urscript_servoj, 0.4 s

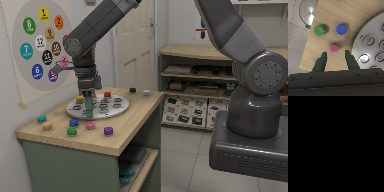R joints -18 43 86 0 51 -12, 561 93 62, 0 -1 -100, 50 -87 1, 46. Torso joints 425. Base. Camera 136 750 383, 32 -89 -34, -94 -33 -3
servoj([-0.3128, 0.7537, 1.5051, -0.0072, 0.8848, -0.2056])
rq_move(148)
set_torso([0.425])
set_base([0.000, 0.000, 0.0000])

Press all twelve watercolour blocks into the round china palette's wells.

servoj([-0.3243, 0.7557, 1.5079, -0.0016, 0.8795, -0.1984])
set_base([0.000, 0.000, 0.0003])
